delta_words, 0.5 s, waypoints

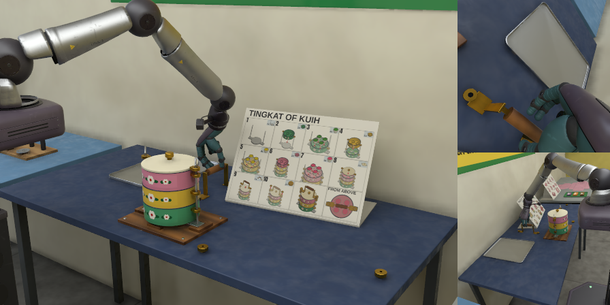R -49 568 1694, 32 95 1, -75 25 61, 37, tips 15 21 124, 24 73 126, 6 73 125, -10 40 66, -22 39 60. Base. Camera 659, 0 30 95, 100 1 0

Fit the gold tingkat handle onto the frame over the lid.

R down 10 tipaway 0 close 10t500505500i500494500m500495500r500500499l500500500 B500500500
